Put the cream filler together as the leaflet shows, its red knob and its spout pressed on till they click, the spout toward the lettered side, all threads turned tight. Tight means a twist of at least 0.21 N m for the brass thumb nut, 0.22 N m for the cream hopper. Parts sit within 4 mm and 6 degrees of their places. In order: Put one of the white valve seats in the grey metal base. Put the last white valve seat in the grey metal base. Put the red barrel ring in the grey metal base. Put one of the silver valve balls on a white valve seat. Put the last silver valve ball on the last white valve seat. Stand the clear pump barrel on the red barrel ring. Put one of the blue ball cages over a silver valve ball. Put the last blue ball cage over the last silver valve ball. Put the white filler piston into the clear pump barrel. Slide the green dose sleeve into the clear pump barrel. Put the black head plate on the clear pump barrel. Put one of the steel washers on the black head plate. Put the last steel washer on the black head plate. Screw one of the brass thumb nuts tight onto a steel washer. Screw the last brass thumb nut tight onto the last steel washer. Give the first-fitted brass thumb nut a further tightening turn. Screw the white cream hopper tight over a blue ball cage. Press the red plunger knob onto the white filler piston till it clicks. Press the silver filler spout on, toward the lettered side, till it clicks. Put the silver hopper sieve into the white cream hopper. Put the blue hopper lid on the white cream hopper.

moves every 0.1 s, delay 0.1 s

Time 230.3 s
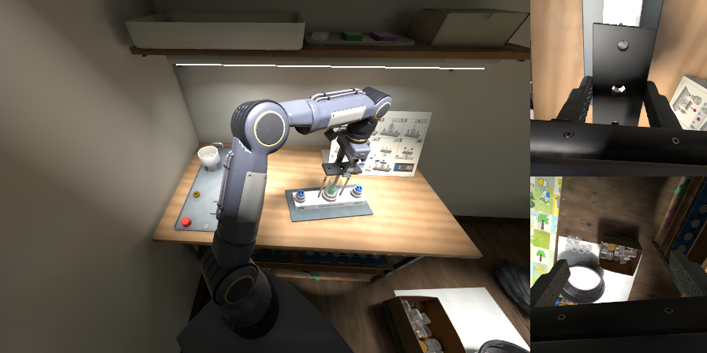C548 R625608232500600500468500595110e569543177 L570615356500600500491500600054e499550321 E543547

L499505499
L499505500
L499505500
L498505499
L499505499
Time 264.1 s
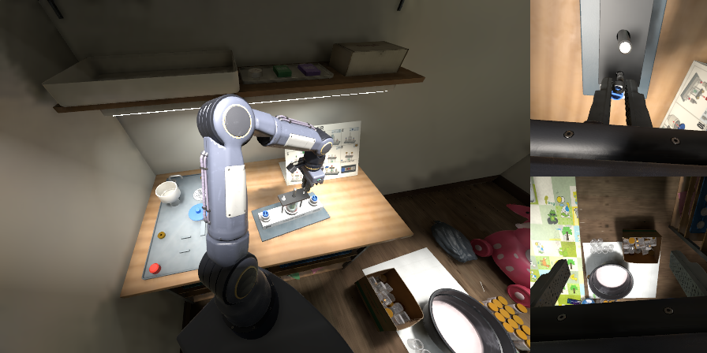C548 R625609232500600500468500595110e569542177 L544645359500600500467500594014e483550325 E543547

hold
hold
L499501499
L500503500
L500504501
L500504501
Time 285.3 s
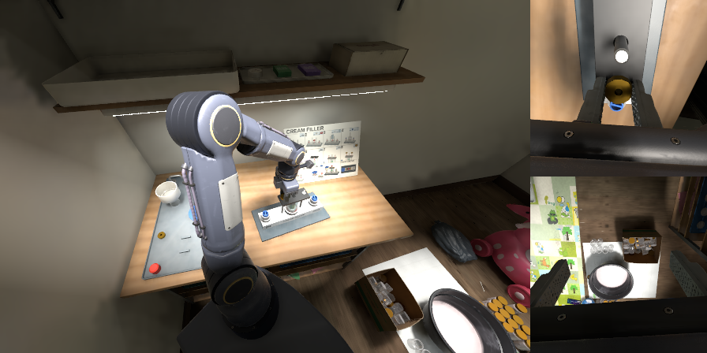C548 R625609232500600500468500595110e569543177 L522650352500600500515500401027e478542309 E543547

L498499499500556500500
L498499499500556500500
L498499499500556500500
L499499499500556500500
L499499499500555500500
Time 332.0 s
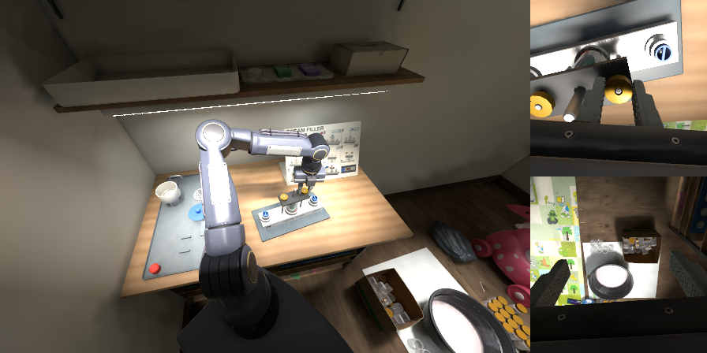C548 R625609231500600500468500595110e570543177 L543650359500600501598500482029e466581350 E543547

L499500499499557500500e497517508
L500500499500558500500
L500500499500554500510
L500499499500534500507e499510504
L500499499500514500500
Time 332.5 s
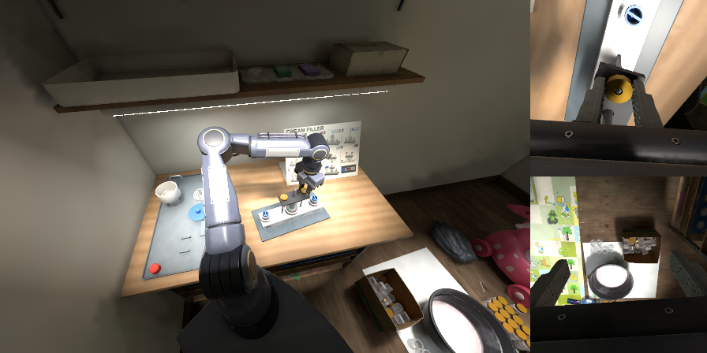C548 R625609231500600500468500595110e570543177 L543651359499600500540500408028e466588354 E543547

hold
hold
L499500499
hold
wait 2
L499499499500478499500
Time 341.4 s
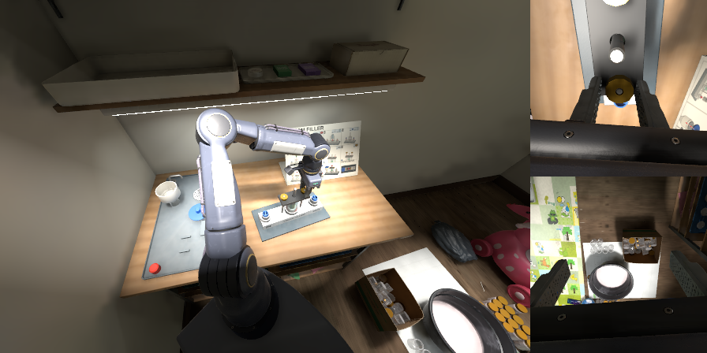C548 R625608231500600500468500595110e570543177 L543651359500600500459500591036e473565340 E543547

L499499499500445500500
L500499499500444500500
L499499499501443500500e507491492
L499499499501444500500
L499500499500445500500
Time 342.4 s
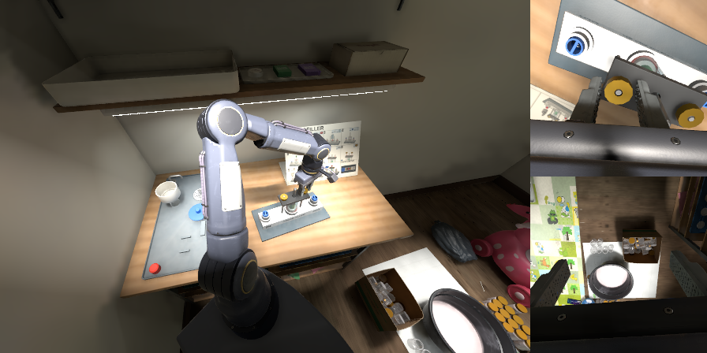C548 R625609232500600500468500595110e569543177 L543651359500600500432500427036e479556332 E543547

hold
L499500500500505500500
L499500499500523500500
L499500499500543500500
L499500499500555500495e492509509
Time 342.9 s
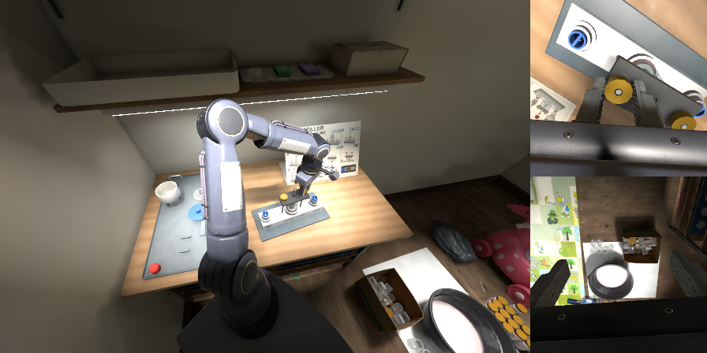C548 R625609232500600500468500595110e569543177 L543651359500600500420500439029e478557333 E543547

L499500499500557500500
L499500499500556500500
L499500499500557500500e493510510
L500500500500555500500
L500500499500557500500
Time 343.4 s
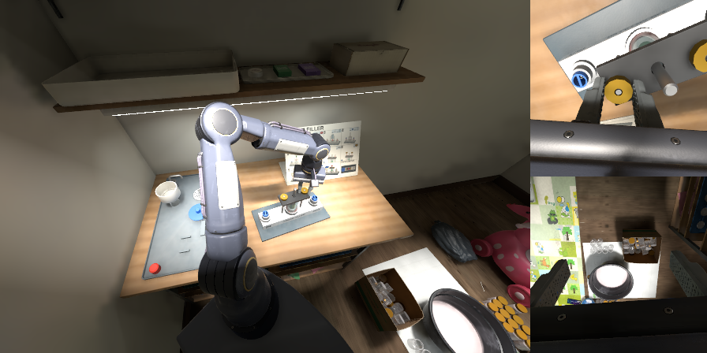C548 R625609232500600500468500595110e569542177 L543651359500600500406500535029e474562338 E543547

L500500499500556500500e493512510
L500500499500556500500
L500500499500556500500
L500500499500557500500
L500500499500556500500e494514510
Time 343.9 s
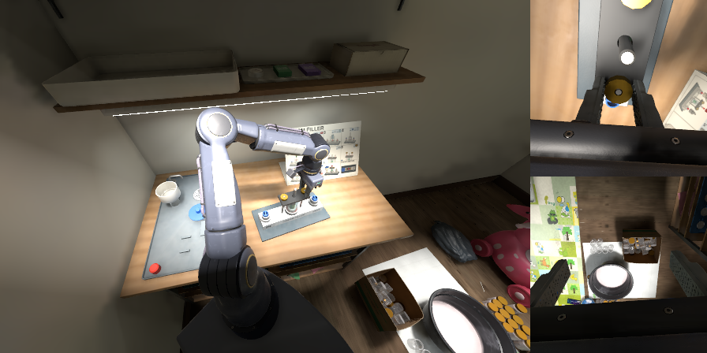C548 R625609232500600500468500595110e570542177 L543651359500600500480500598029e471567342 E543547

L500500499500556500500
L500500499500557500500
L500500499500556500500e495515510
L500500498499556500500
L500500498499556500500
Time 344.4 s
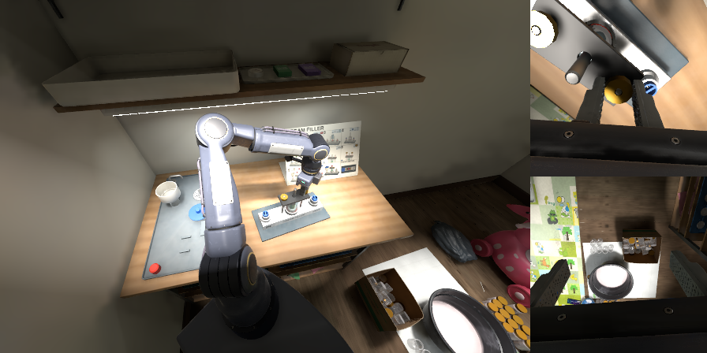C548 R625609232500600500468500595110e570542177 L543651359500600501572500569029e468574347 E543547

L500500498500556500500e496516509
L500500498500556500500
L500500498499556500500
L500500498499556500500e497517508
L499500498500555500500
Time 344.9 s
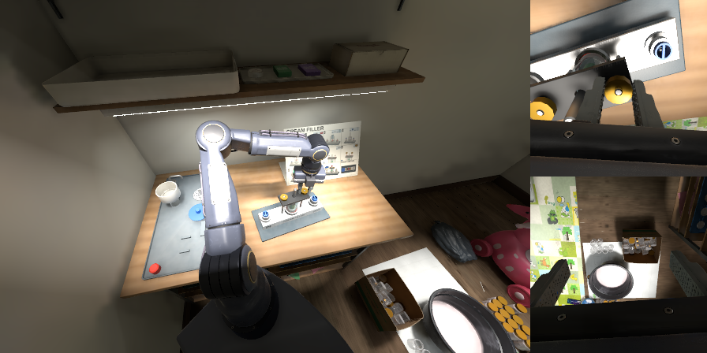C548 R625609231500600500468500595110e570543177 L543651359500600500597500476029e466582351 E543547

L499500498500557500500
L499500498500556500500e499516507
L499500498500552500510
L499500498500534500507
hold
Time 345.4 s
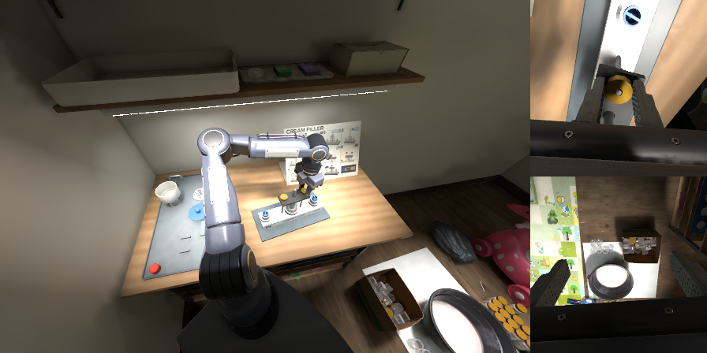C548 R625609231500600500468500595110e569543177 L543651359500600500537500407029e465588354 E543547

hold
L500499500500500500500
L500499500
hold
hold
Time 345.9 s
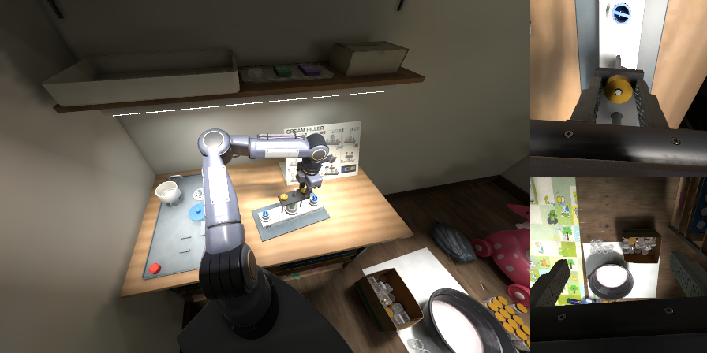C548 R625609232500600500468500595110e570543177 L543651359500600500531500405036e465589354 E543547

hold
L499500499500478500500e501497499
L499500499500455500500
L499499499500444500500
L500498499500444500500e503486494
L500499499500444500500
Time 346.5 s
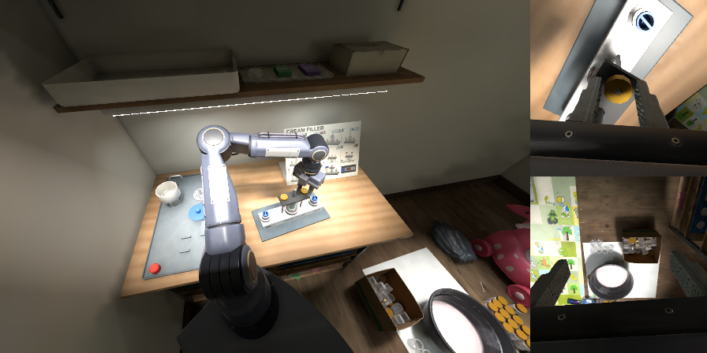C548 R625609232500600500468500595110e570543177 L543651359500600500585500448036e466583352 E543547

L499500500500444500500e503488494
L499499499500444500500
L499499499500444500500
L500499499500444500500e504487493
L499499499500443500500
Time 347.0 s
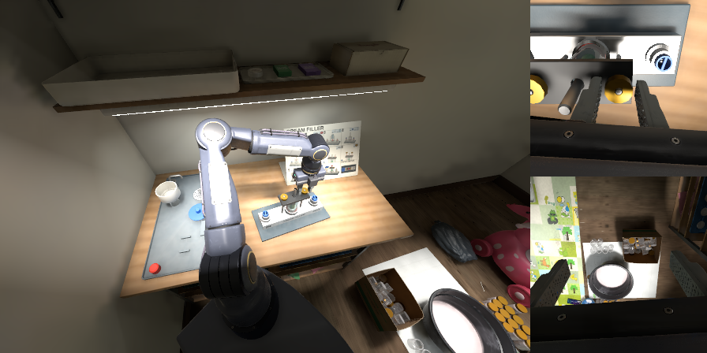C548 R625608232500600500468500595110e570543177 L543651359500600500590500544036e468576348 E543547

L499499500500444500500
L499499499500445500500e505487493
L500499499500443500500
L500499499500444500500
L499499499500443500500e506489492
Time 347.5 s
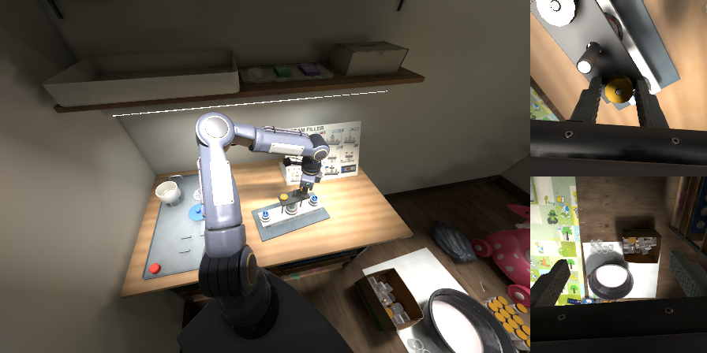C548 R625609232500600500468500595110e570543177 L543651359500600500511500599036e470569343 E543547

L499499499500443500500
L499500499500443500500
L500499499500444500500e507490492
L499499499500443500500
L499499500500444500500
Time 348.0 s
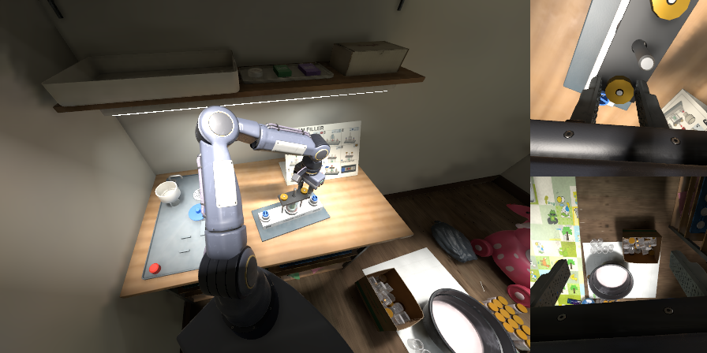C548 R625608232500600500468500595110e570543177 L543651359500600500422500562036e473563339 E543547

L499499500500444500500e507491493
L500499499500444500500
L500500499500443500500
L500499499501443500500e507492492
L499499499500444500500
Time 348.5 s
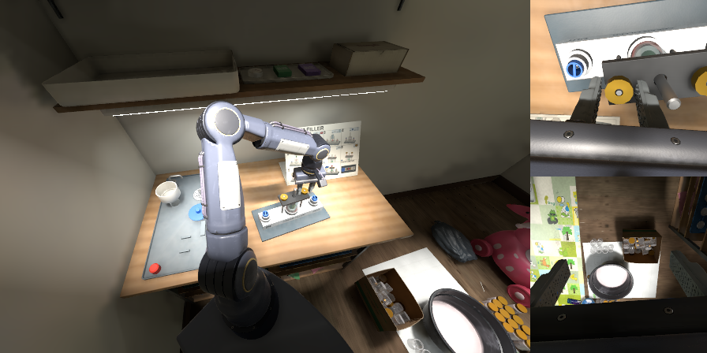C548 R625609232500600500468500595110e569543177 L544651359500600500406500467036e477558335 E543547

L498500499500448500500
L499499500500467500500
L500499499500486500500
hold
hold
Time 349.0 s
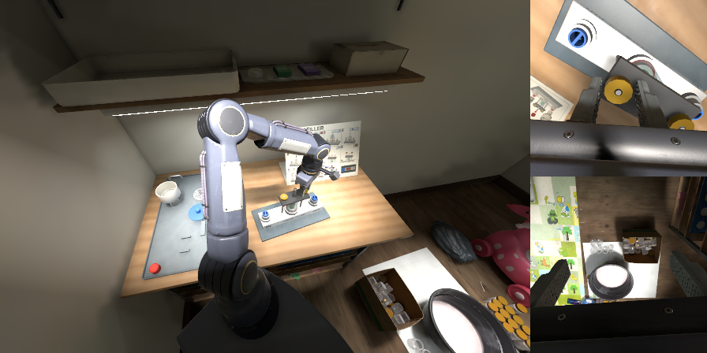C548 R625609232500600500468500595110e570543177 L543651359500600500434500425036e479556333 E543547

L499499500500501500481
hold
hold
L499500499501504500500
L499500499501522500500
L499500499500541499500e493507508
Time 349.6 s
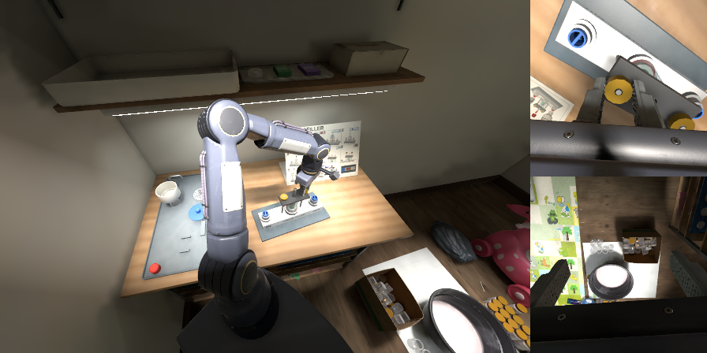C548 R625609232500600500468500595110e570543177 L543651359500600500430500429028e479557333 E543547

L499500499499552500500
L499500499500553500500
L499500500500554500500
L499500500500553500500e493511509
L500500500500552500500
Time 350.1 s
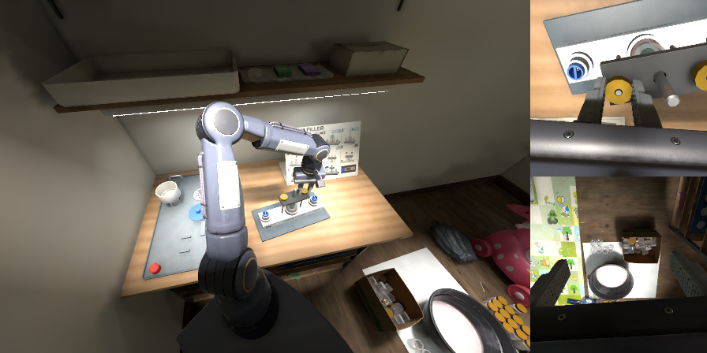C548 R625609232500600500468500595110e570543177 L543651359500600500401500512027e475561337 E543547

L500500500500553500500
L500500500500553500500e494511510
L500500499500553500500
L500500499500547500500
L500500499500541500500
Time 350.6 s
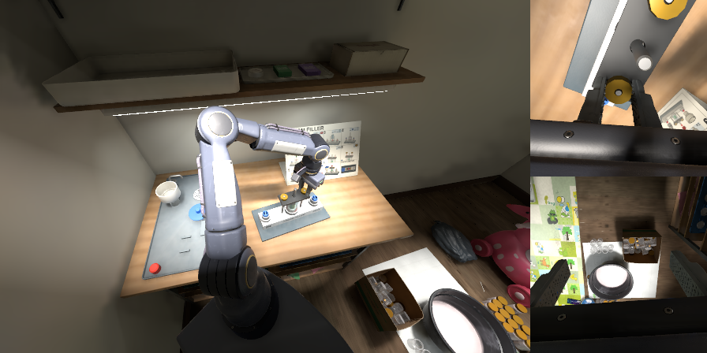C548 R626609232500600500468500595110e570542177 L543651359500600500451500587027e472566341 E543547

L500500499500538500500e496510508
L500500499500537500500
L500500499500538500500
L500500499500537500500
L500499499500497500500
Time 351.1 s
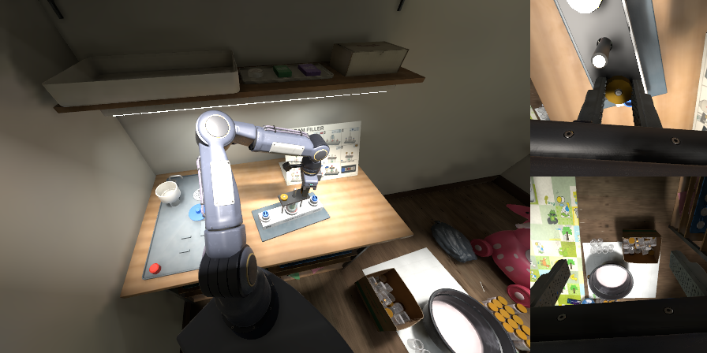C548 R625609232500600500468500595110e570542177 L543651359500600500517500599027e470570344 E543547

hold
hold
hold
hold
L499499499500504500500e498504503
L499499499500509500500
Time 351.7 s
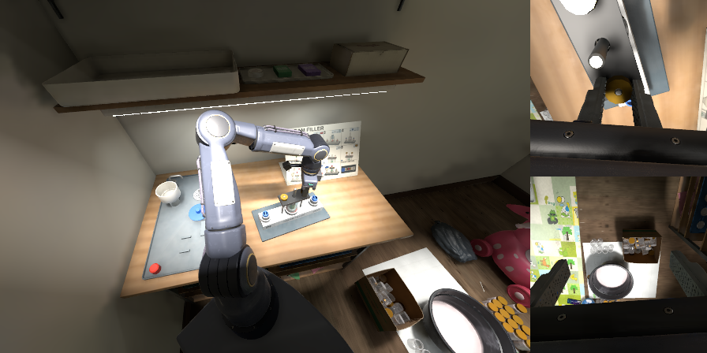C548 R625609232500600500468500595110e570542177 L543651359500600500509500600027e470569343 E543547

L499499499500509500500
hold
hold
L499499499500502500510
L499499499500502500509
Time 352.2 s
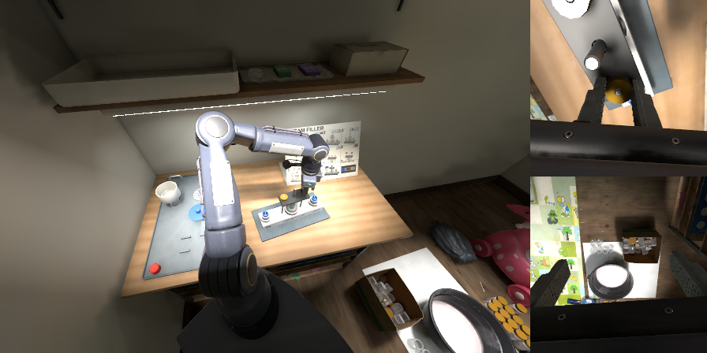C548 R625609231500600500468500595110e569543177 L543651359500600500516500599027e470569344 E543547

hold
hold
hold
hold
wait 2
L500491499
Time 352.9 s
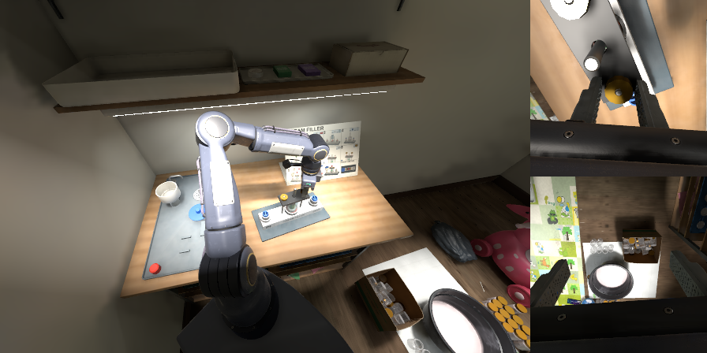C548 R625609232500600500468500595110e570542177 L543651359500600500518500598036e470570344 E543547

L499482499500500500503
L493473497500501500500
L485471494500503500500
L475473490500505500500
L467481487500507500500e472481473
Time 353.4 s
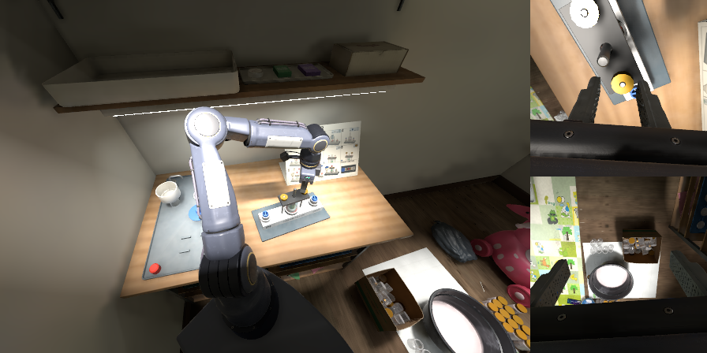C548 R625609231500600500468500595110e569543177 L537639357500600500522500598039e464562336 E543547

L464496486500507500500e472485474
L466512487500507500500e477490479
L473525490500506500500e484497489
L481530493500505500500
L490527496
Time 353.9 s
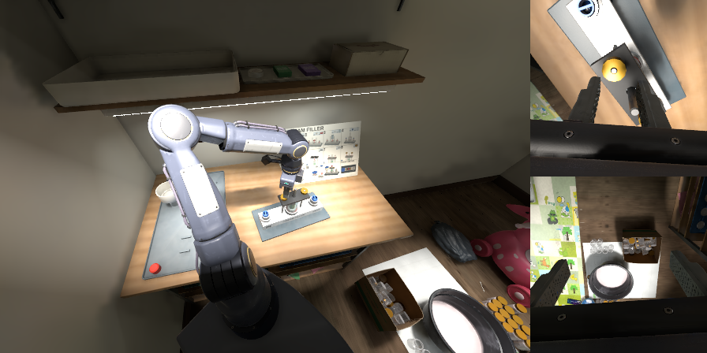C548 R626609232500600500468500595110e570542177 L523646352500600501533499594039e454558328 E543547

L496519498500501500500
L499510499
hold
hold
hold
L500499499500485500497
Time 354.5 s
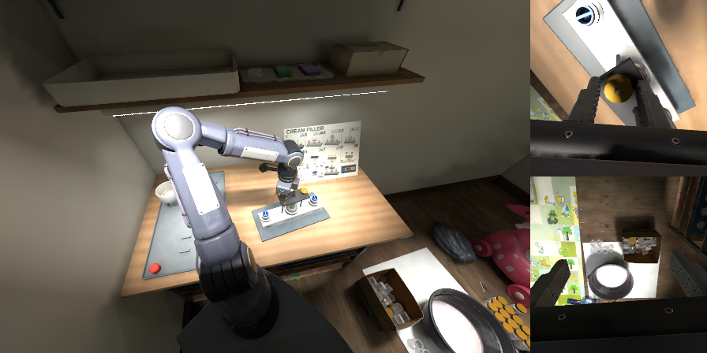C548 R625609232500600500468500595110e570542177 L522651352500600500534500594039e454560330 E543547

L500499499500471500500
L499499499500465500500e505494495
L499499499500467500500
L499499500500478500500
hold
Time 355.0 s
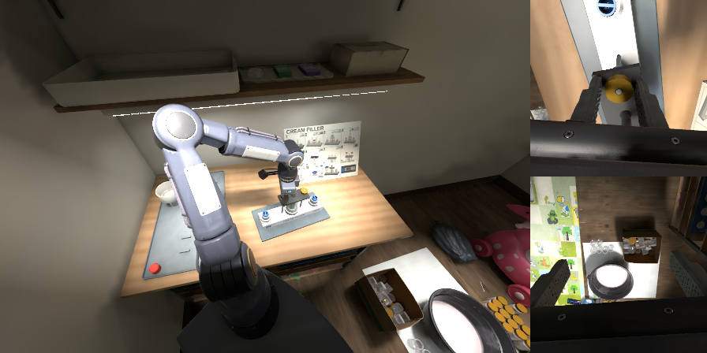C548 R625609232500600500468500595110e570542177 L522651352500600500485500599036e456557328 E543547

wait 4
L499500499500500500481
hold
L500499499500501500500
L500499499500504499500
L500499499500516499500
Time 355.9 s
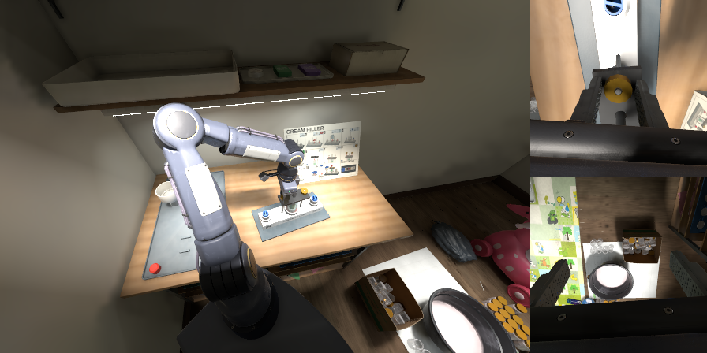C548 R625609232500600500468500595110e570542177 L522651352500600500483500599030e456557328 E543547

L499500499500530500500
L499500499500538500500e493509508
L499500499500539500500
L499500500500539500500
L499500500500540500500
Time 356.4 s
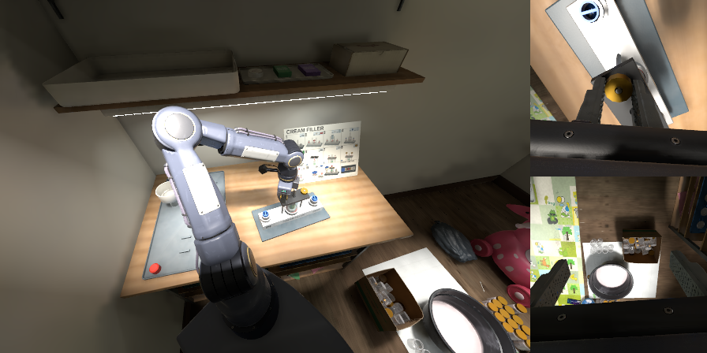C548 R625609232500600500468500595110e570542177 L522651352500600500538500592028e453561331 E543547

L499500500500539500500e492512508
L499500500500538500500
L499500500500538500500
L499500500501539500500e493513509
L500500500501540500500
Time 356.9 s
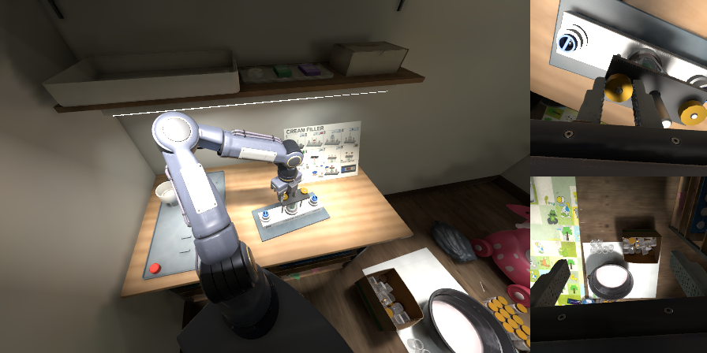C548 R625609232500600500468500595110e570542177 L522651352500600500588500547028e450567335 E543547

L500500500500538500500
L500500500500529500500
L500500500500519500500
L500499499500498500500
hold
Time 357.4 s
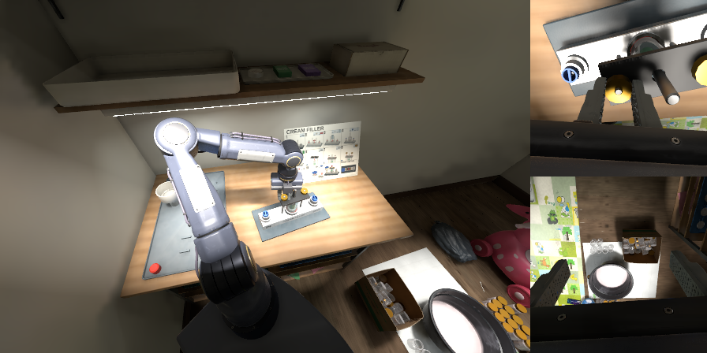C548 R626609232500600500468500595110e570542177 L522651352500600500600500499027e448570337 E543547

hold
hold
hold
L500499499500504500500
L500499499500509500500
L500499499500509500500
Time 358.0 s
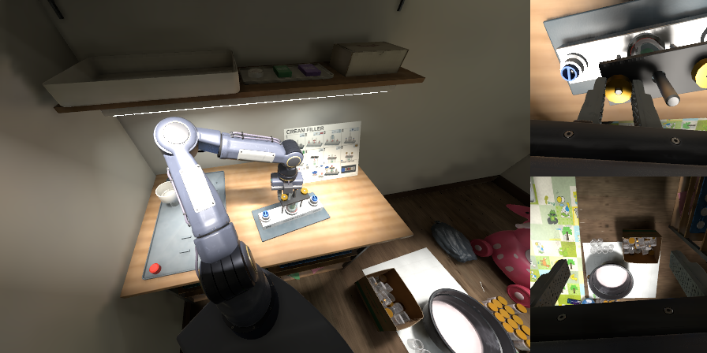C548 R626609232500600500468500595110e570542177 L522651352500600500600500503027e448570337 E543547

hold
hold
L500499499500501500510
L500499499500501500509
hold
hold
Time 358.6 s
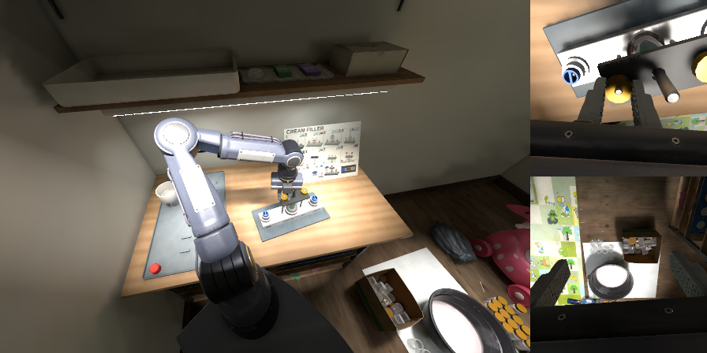C548 R626609232500600500468500595110e570542177 L522651352500600500600500497035e448570337 E543547

L499500499
hold
hold
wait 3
Le502494496
Le508481488
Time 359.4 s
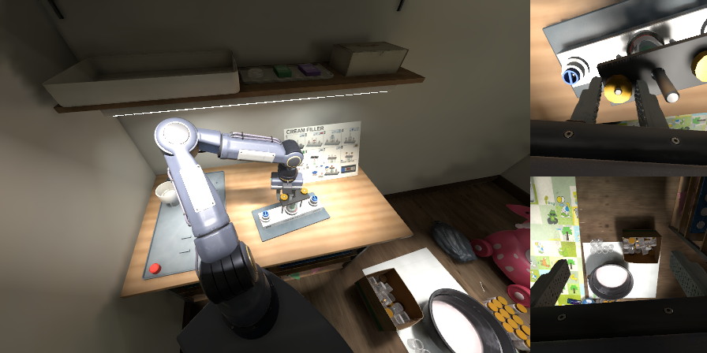C548 R626609232500600500468500595110e570542177 L522651352500600500600500497036e449570337 E543547

Le514472482
Le517471480
Le518474480
Le517478482
Le516480483
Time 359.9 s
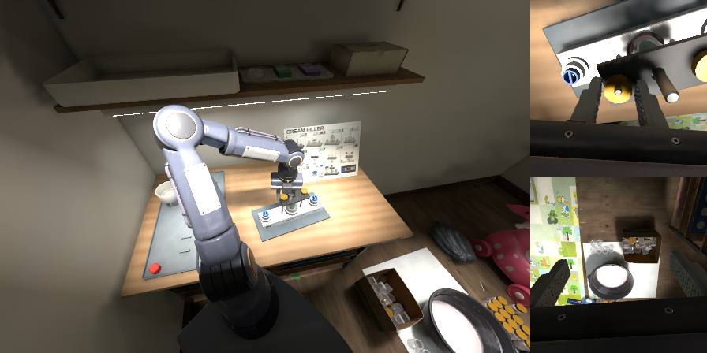C548 R625609232500600500468500595110e570542177 L522651352500600500600500497036e457556327 E543547

Le516483485
Le515486486
Le514488488
Le513489489
Le513490489
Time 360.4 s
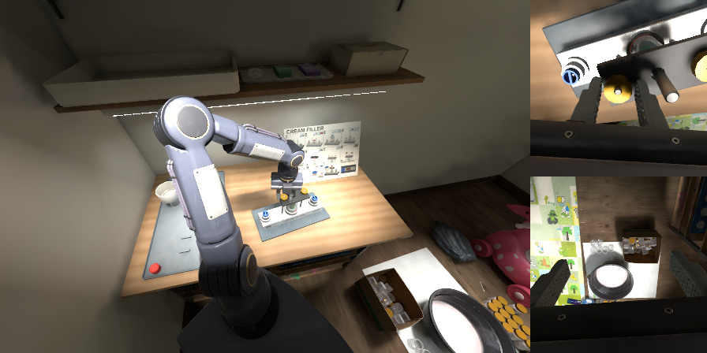C548 R625609232500600500468500595110e570542177 L522651352500600500600500497036e465549321 E543547

Le512492490
Le512492490
Le512493491
Le511493491
Le511494492
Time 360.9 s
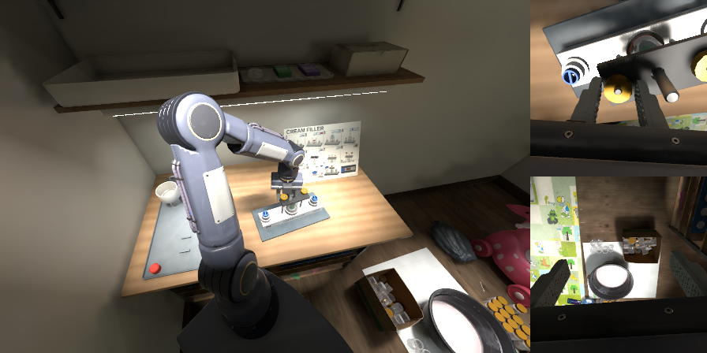C548 R625609232500600500468500595110e570542177 L522651352500600500600500497036e471545316 E543547

Le512494492
Le512495491
Le512495491
Le512496491
Le511496493
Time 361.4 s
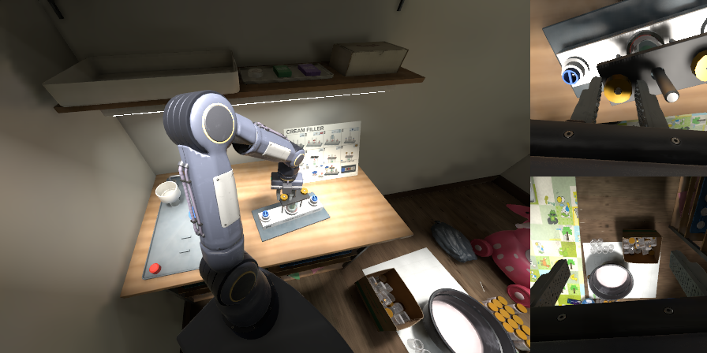C548 R625609232500600500468500595110e570542177 L522651352500600500600500497036e477543311 E543547

hold
hold
hold
L498490499
L496482500
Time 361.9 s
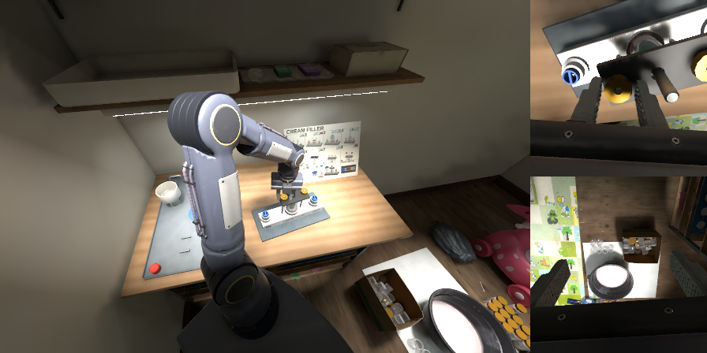C548 R625609232500600500468500595110e570542177 L522650352500600500600500497036e478542310 E543547

L486481501500498500500
L473487503500493500540
L458492505500483500540
L448495507500473500540
L445498507500465500540
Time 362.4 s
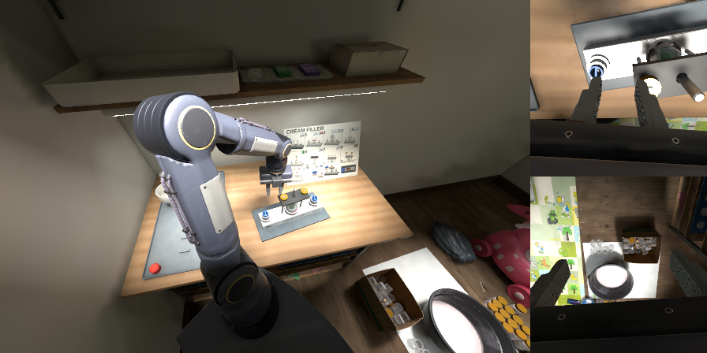C548 R625609232500600500468500595110e570542177 L506644354500600500598500519049e467540303 E543547

L444499507500461500540
L445500508500460500540
L444501508500459500533
L446501507500460500500
L446502507500459501500
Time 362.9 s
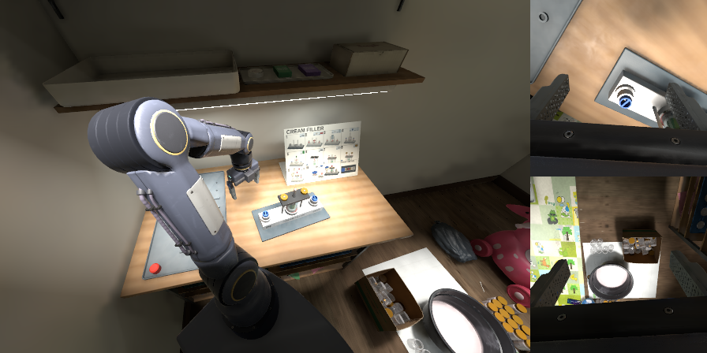C548 R626609232500600500468500595110e570542177 L478644358501600500561499579110e460540297 E543547

L445502508500459501500
L445503508500459500500
L446503507500460500500
L445505508500459501500
L447506509500461501500
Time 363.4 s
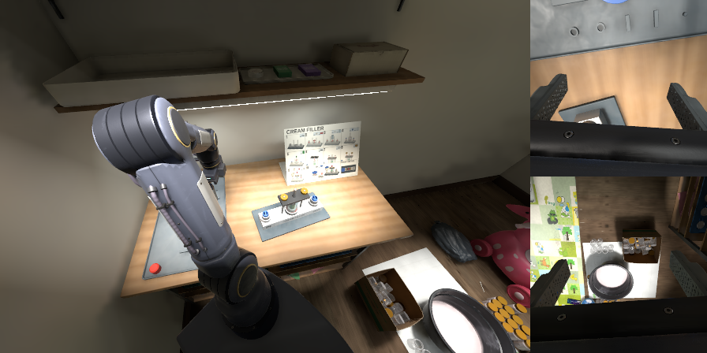C548 R626609232500600500468500595110e570542177 L450646363501600500491500600110e462541301 E543547

L447508510500460500500
L447508510500460500500
L446508510500460501500e508518541
L445508510500459501500e504523543
L446508510500459500500
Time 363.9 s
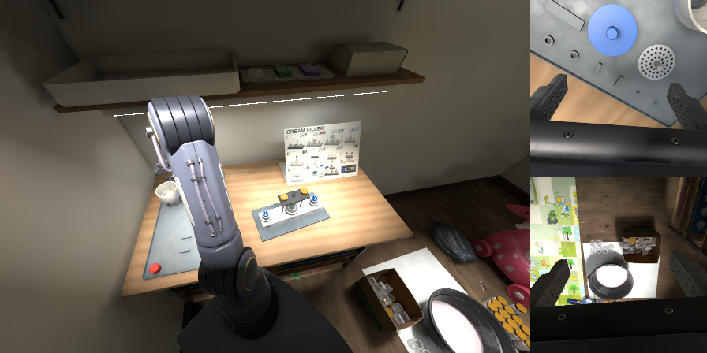C548 R626609232500600500468500595110e570542177 L421651368500600500426500567110e466549321 E543547

L447509509500460500500
L446509509500461501500
L449510509501468501500
L455510508501477500500
L465509505500487500500
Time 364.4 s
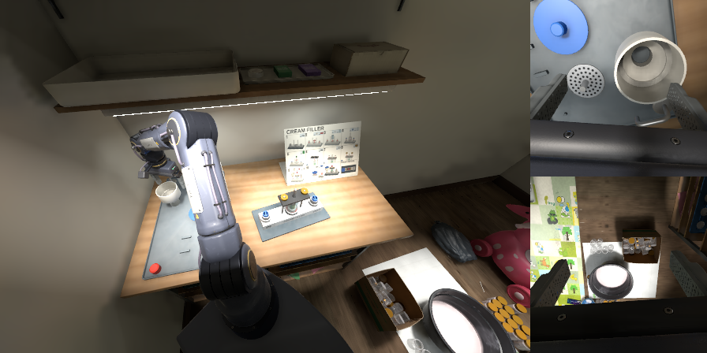C548 R626609232500600500468500595110e570542177 L395656373501600500401501513110e457566338 E543547

L478508503500495500500
L490504501
hold
hold
L501499499
